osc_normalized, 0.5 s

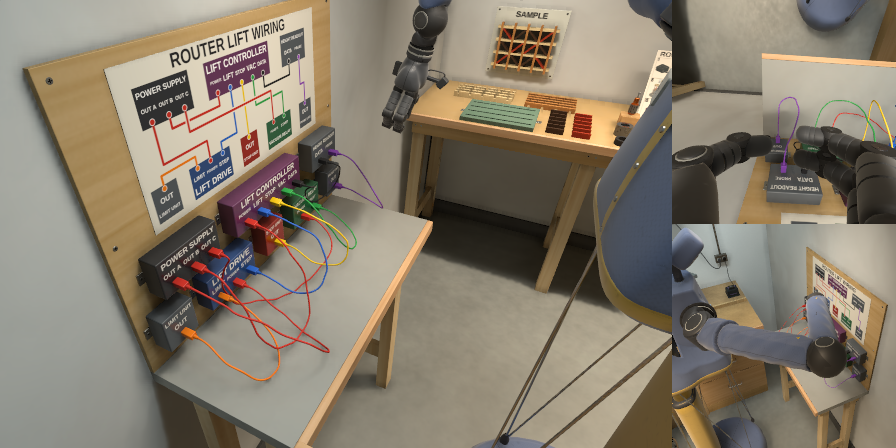R 617 -348 332, 21 -2 -98, 6 100 -1, 25, tips 0 -25 158, 15 23 160, -15 22 160. Base. Camera 332 683 768, 33 -74 -58, -91 -41 0

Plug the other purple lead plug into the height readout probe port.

done
